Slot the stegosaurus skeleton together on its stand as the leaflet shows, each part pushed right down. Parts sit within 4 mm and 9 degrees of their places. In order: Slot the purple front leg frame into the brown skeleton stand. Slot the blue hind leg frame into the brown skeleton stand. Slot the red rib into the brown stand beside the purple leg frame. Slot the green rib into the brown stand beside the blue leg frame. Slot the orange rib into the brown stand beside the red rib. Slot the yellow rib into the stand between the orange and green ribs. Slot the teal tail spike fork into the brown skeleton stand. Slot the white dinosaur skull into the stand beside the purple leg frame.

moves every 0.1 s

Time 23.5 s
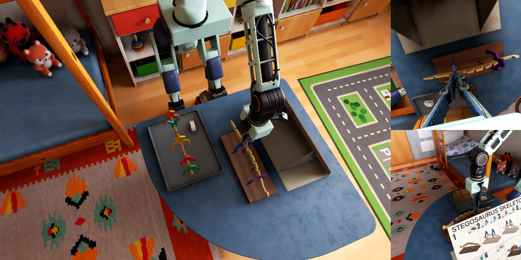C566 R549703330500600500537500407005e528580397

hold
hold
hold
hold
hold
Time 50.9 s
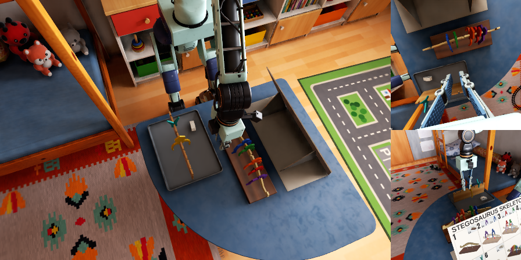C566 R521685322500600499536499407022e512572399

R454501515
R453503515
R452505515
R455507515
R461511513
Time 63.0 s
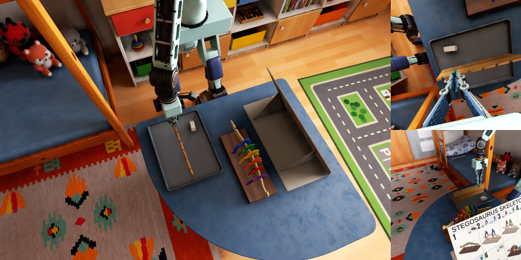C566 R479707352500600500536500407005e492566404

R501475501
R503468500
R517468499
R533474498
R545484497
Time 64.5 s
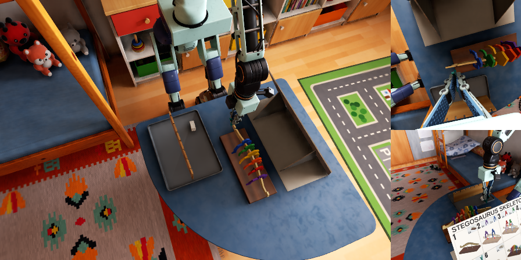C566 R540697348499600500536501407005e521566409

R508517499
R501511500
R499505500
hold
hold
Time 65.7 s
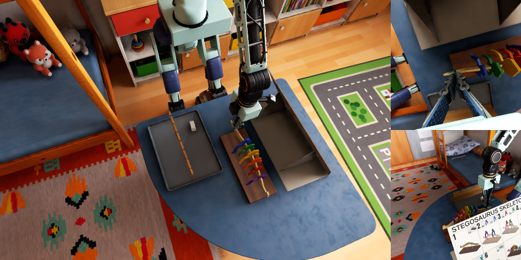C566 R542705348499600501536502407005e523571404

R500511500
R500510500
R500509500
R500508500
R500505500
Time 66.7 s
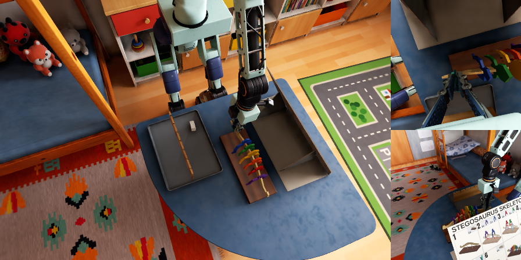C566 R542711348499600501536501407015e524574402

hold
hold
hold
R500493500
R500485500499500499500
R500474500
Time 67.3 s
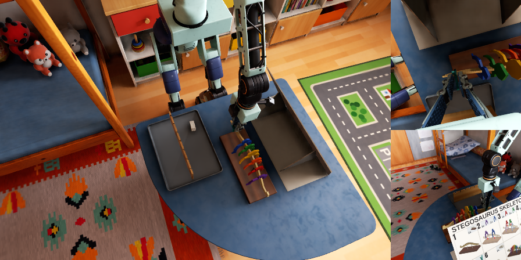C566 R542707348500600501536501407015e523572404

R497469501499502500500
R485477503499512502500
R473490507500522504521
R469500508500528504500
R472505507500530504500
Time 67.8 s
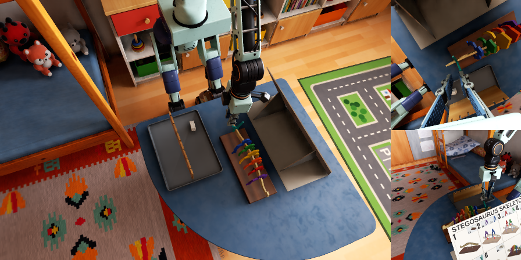C566 R533698351496600499508500400026e521565411

R475508506501529505500
R476509506501529505500
R478509505501530505500
R478510506502530505500
R480511505503529504500
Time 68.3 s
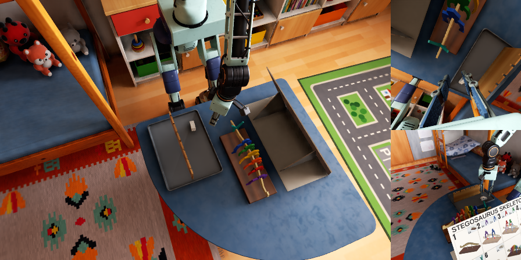C566 R520703354488599506453500412036e526568409

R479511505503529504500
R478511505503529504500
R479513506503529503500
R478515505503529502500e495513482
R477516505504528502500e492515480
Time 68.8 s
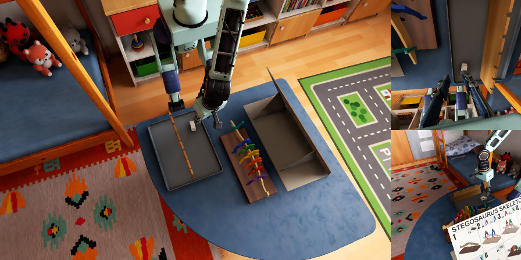C566 R508710357490598519413500451036e527575401

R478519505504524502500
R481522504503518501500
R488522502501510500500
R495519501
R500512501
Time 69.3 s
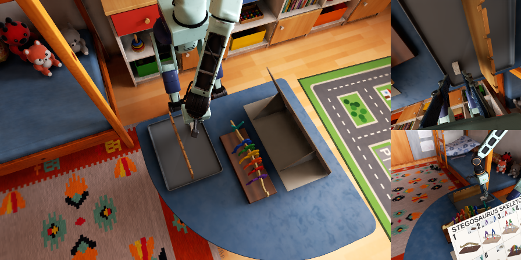C566 R500721359495596526403501477036e524584392

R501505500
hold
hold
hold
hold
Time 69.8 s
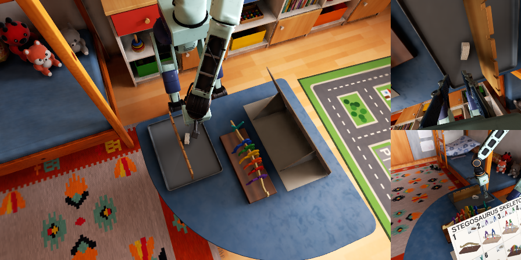C566 R500722359494597525403500477036e524585392

hold
hold
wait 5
R500500499500496500528
R500500498500492500500
R500499496499487500500
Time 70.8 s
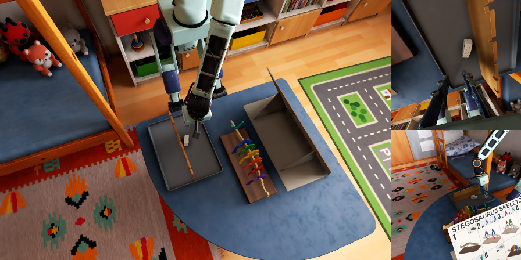C566 R500722359493597525404500471043e524585392

R500499494499482500500
R500499492499478500500
R499500489499474500500
R498500488499472499500
R497500488498472499500
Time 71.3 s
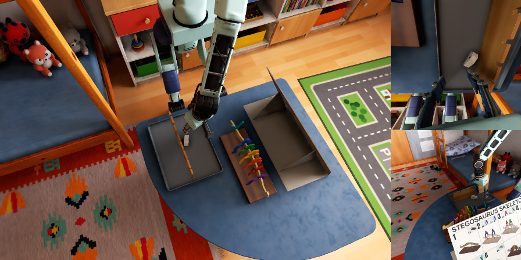C566 R499722354484597518426501433064e525584393

R495500488498473499500
R494501488499473499500
R493502487499473499500
R493502487499474499500
R493502488499476499500e486498497
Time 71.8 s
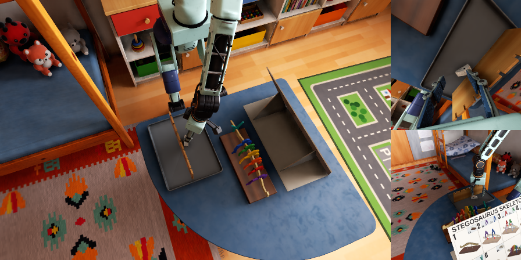C566 R496722347480598508464500407064e521582392

R493502489500480499500e486498496
R494501492500486500500e491499497
R497501495499491500500
R498501498500495500500
R499500499500498500500
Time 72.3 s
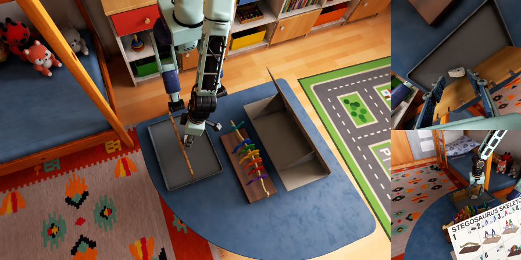C566 R493723343480598501494500400064e517582391

R500500499
hold
hold
hold
R501508501
R501516501
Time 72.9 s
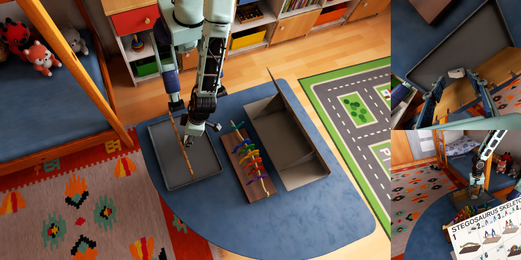C566 R494726343480598501494500400064e517583390

R501519501
R500516500
R500511500
R500506500
hold
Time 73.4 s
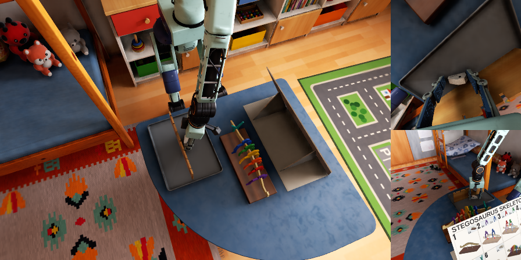C566 R494732343480598501494500400064e518588387

R500501500
R500501500500500500460
R500501500500500500460
R500501499499500500460
R500502500499500500460
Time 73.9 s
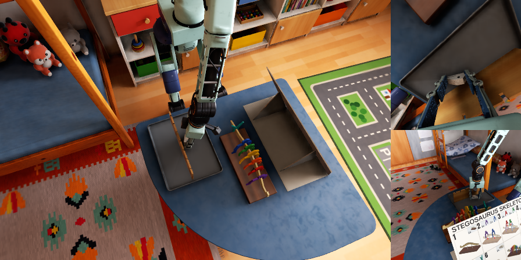C566 R494732343480598501494500400051e518588387

R499502499500500500490
R499502499500500500490
R499502499499500500490
hold
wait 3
R502501500
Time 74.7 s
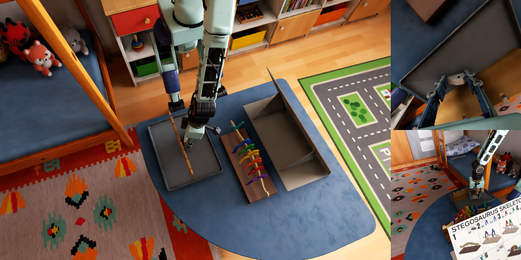C566 R494732343480598502494500400050e517588387

R506500502
R513500505
R517500507
R517500507
R515501506
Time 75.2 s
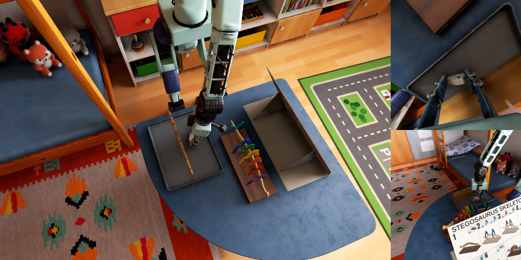C566 R500731346480598501494500400050e522587389

R510502504
R506502502500500500515
R503502501500500500513
hold
hold
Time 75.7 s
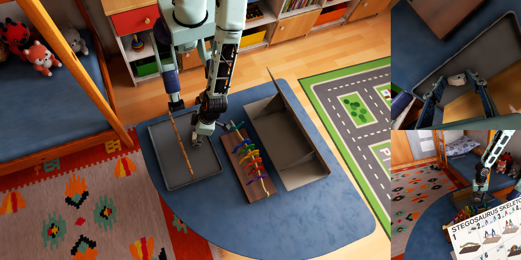C566 R503732347480598501494500400063e524587390

hold
hold
R500495500
R500488500500501500473
R500483500500504500500
R499484500500509500500
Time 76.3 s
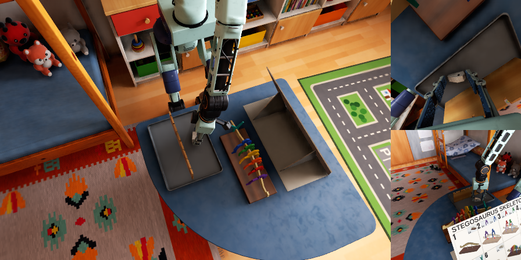C566 R503728346480598501493500400059e524584392

R499489499500517501500
R499494499501524501500
R499497500501527501500
R499497500501528501500
R499498500501528501500
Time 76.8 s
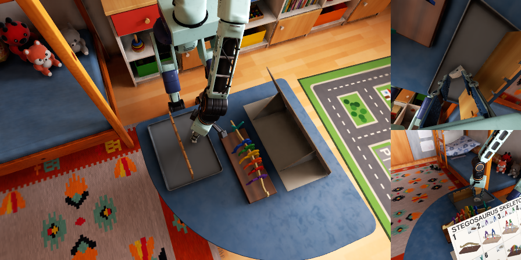C566 R503723346481598511450500413036e526585392

R500499499501528501500e499507495
R499498499500527501500
R499499499501527500500
R500499499501527500500
R500499498501527500500
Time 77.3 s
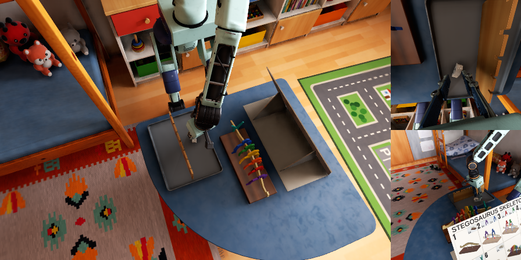C566 R502723346488597521413500451036e526589389

R500500499501527500500
R499500499501527500500
R499500499501524500500
R500500498501520500500
R500501499501515500500
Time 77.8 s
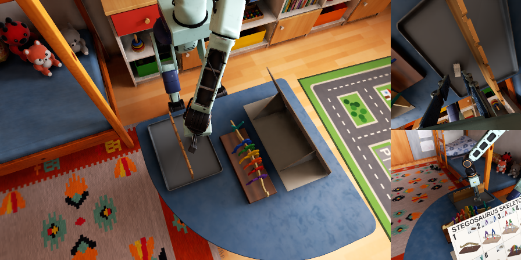C566 R502722345499597525400500496036e524592386

R500501500501509500500
R499500499500505500500
hold
hold
R500500500500500500500
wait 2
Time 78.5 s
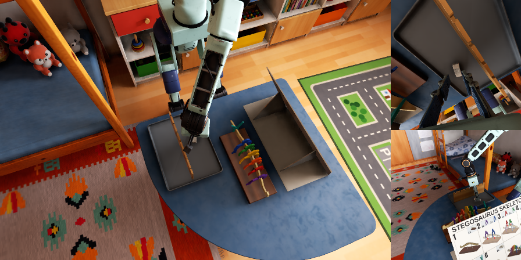C566 R502723345502597526400500506036e523593386

R497504500
R494509499
R495513499
R498514500
R500513500
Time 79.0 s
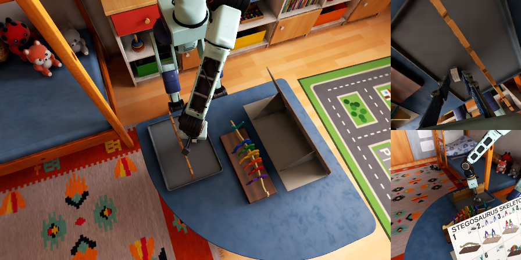C566 R500728345501596526400500505036e522596383

R501510500
R500507500
R500505500
R500503500
hold
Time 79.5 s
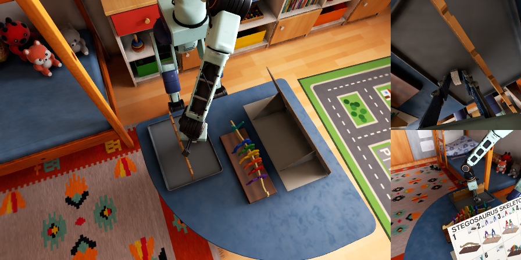C566 R500731345502597526400500506036e522599382

R500500500500500500464
hold
hold
hold
hold
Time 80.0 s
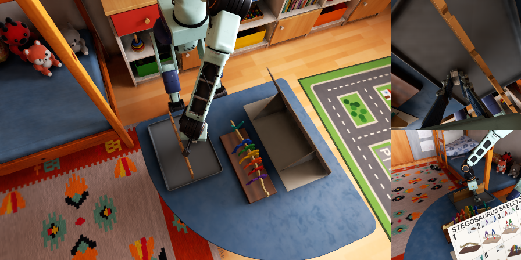C566 R500731345502596526400500506018e522599382

hold
hold
hold
R500493500
R500485500
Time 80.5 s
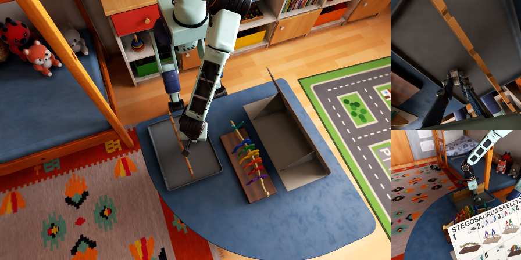C566 R500729345502597526400500506017e522598382

R502475498500498500500
R506470495500495500500
R513472489500485500500
R518478484500475500500
R520484482501470501500
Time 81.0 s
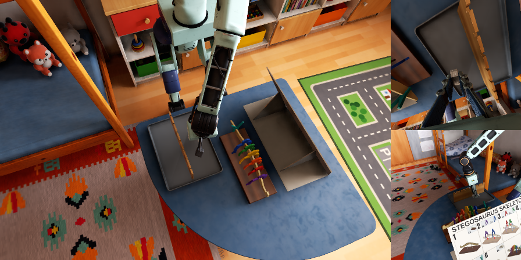C566 R506716339495597525403500478017e525591387

R520487482500469501500
R519489484500470500500
R518490484500471500500
R517491484500470500500
R516492484500470500500
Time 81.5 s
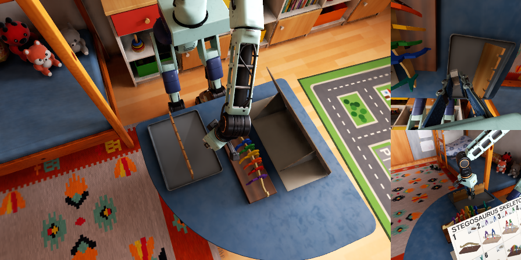C566 R515710331482596520427500432017e531592390

R516492484499470500500
R516492485499470500500e502495504
R516493485500471500500
R515493484500471499500
R515494485500470499500
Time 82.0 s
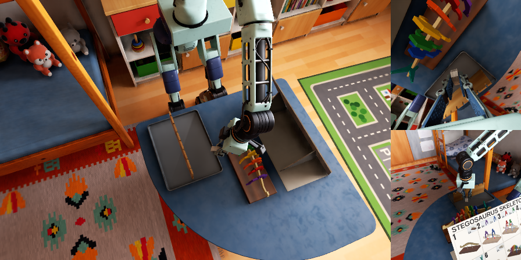C566 R525706321475597506481501402017e533591391

R515493485499470500500
R516493484499470500500
R516494484499470500500
R516495485500470500500
R516495485500470500500
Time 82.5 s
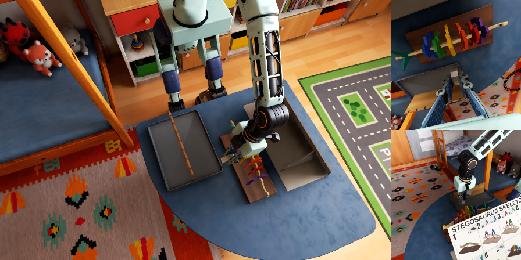C566 R534703313476597491538500408017e533589392

R517495484499470500500
R518494484499470500500
R518494484500470500500
R517495484500470500500
R518496484500470499500
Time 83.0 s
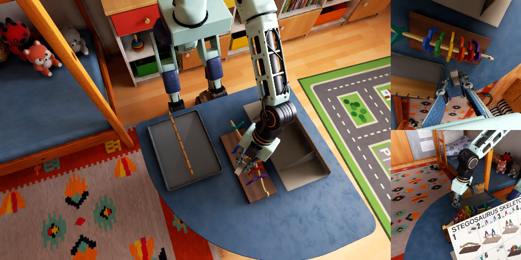C566 R542700305484597480579501439017e530588391

R519496484500470499500
R520496483499470500500
R521497482499470500500
R523498482500470500500
R524499481500470500500
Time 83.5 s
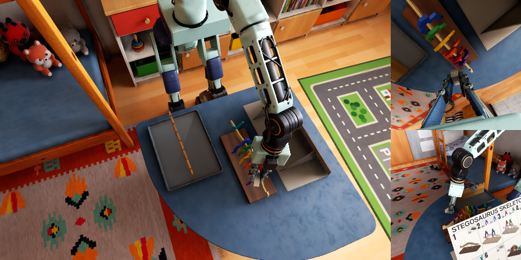C566 R555698294499597474600501498017e524593386

R525500480500470499500
R526503478499471499500
R524510479499479499500
R522516483499487500500
R514518490
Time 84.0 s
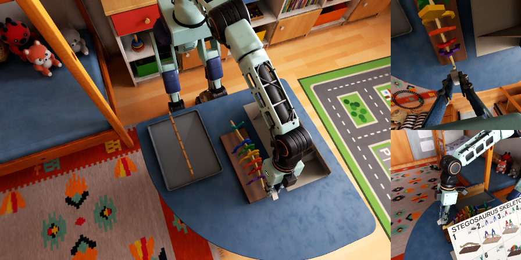C566 R568703284509597476593500536017e524611378

R505516496
R500509499
R499504500
hold
hold
hold
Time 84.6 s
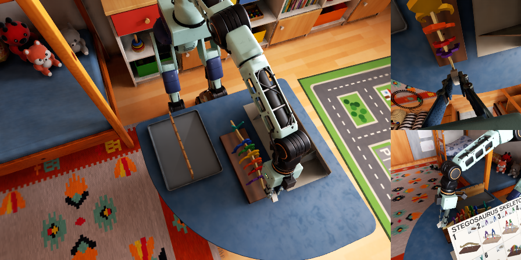C566 R568707283509596475593500536017e525615377

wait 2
R498502500501500500500
R496505501501500501500
R496506501
R499505500
R500505500
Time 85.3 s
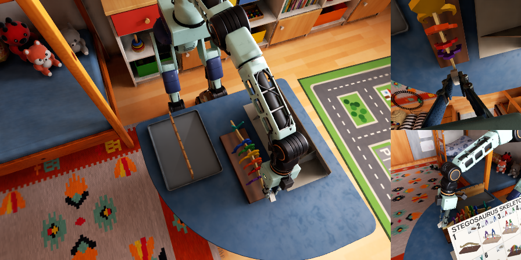C566 R567709283508597476593501536017e525616377

R500505500
R500505500
R500505500
hold
R500501500
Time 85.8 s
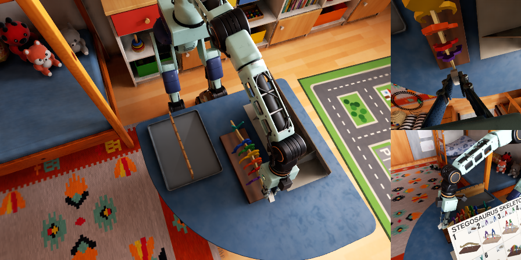C566 R567711284508597476593501536017e525618376

hold
hold
R500503500
R500505500
R500506500
R500505500
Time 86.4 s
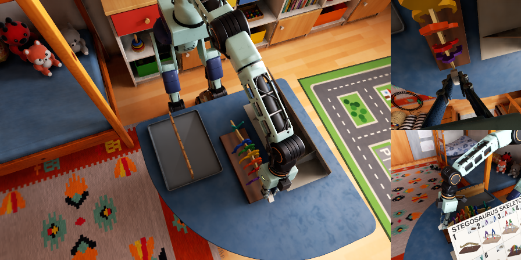C566 R567713284508597476593501536017e525618376

hold
hold
R500502500501500500515
hold
hold
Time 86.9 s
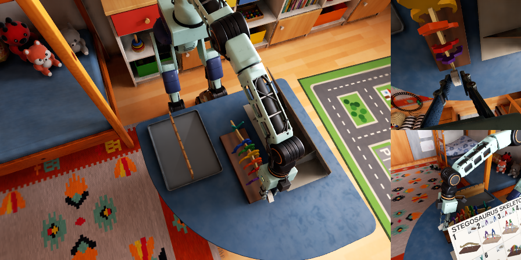C566 R567714284508597477593500536032e526620376

hold
hold
hold
R500493500
R500486500
R500477500500500499500
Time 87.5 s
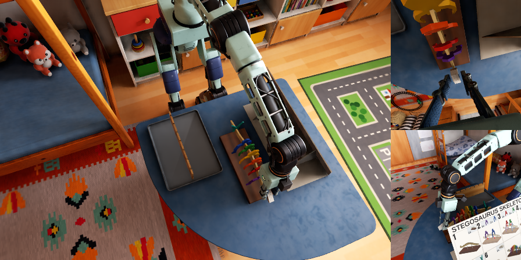C566 R567711283508597477593501536032e525618376

R500471500
R500462500
R499456502500500500537
R496455508
R493457515
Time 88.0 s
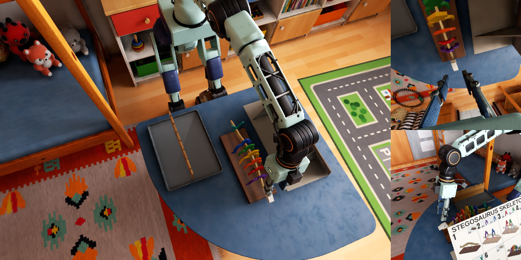C566 R566690285509597476593500536046e523605380

R491461522e485456516
R489467527e483457519
R487474528e485461520
R489481526
R492488519
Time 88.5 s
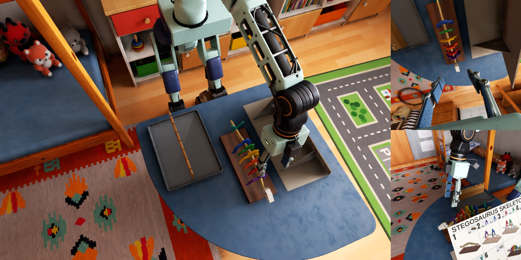C566 R560673299509597476593500536069e515582391

R495493512
R497497507
hold
hold
hold
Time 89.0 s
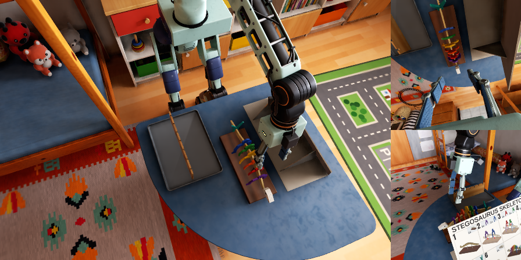C566 R559671302509597476593500536069e513578393

hold
hold
hold
hold
hold
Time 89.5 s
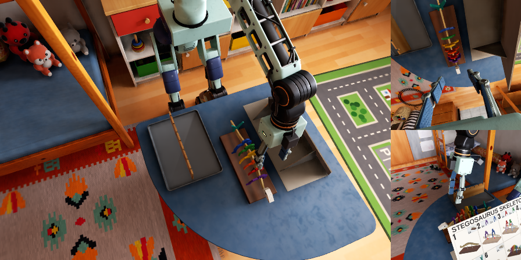C566 R559671302509597477593500536069e513578393

hold
hold
hold
hold
hold
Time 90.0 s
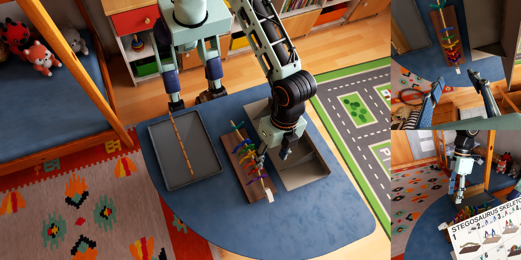C566 R559671302509597477593500536069e513578393

done
